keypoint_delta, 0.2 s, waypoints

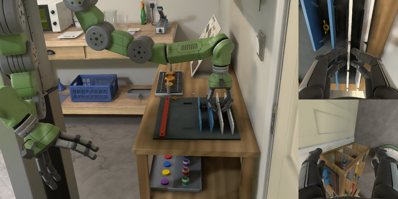R -237 511 699, 60 80 -2, -80 60 -1, 126, tips 18 -74 147, 18 74 147, -18 74 147, -18 -74 147. L 249 589 1158, 0 100 -2, 99 0 -10, 12, tips 18 14 146, 18 -14 146, -18 -14 146, -18 14 147. Base. Camera 640, -3 42 91, 100 6 0

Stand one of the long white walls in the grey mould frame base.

R500500500500500500500500500i500500500 L500500500505500499496500500t500500500i500500500m500500500r500500500 B500500500
